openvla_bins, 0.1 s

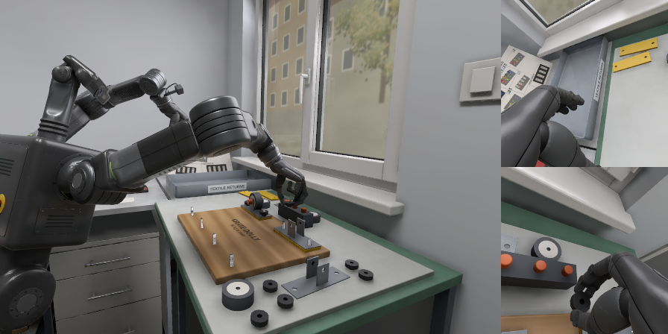R 123 108 833, -2 99 15, 100 2 -3, 21, tips 15 27 124, 24 62 126, 6 64 125, -10 43 56, -22 42 51. L -269 -106 1012, -2 99 15, -49 12 -86, 96, tips 15 12 123, 21 -106 124, 4 -106 125, -13 -107 122, -28 -104 102. Base. Camera 335, 2 -99 -15

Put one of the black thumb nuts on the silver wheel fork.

126 127 125 130 102 123 17 128 128 128 128 128 128 128 128 128 128 128 128 128 128 128 128 128 128 128 128 128 255 128 128 128 128 128 128 128 128 128 128 128 128 128 128 128 128 128 128
